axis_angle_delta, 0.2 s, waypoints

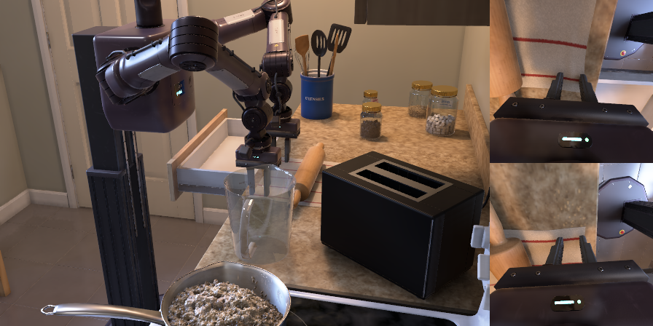R 379 -125 928, 0 0 -100, -100 4 0, 29. L 388 108 927, 0 0 -100, -100 4 0, 29. Base. Camera 695 -1361 1559, -25 88 -40, 96 26 -4

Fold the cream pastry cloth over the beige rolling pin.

right position: 0.2 0.0 -0.2; rotation: -0.16 -0.90 -0.41 0.1; gripper: 2.3
left position: 0.2 0.0 -0.5; gripper: 2.3
base: 0.0 0.0 0.0
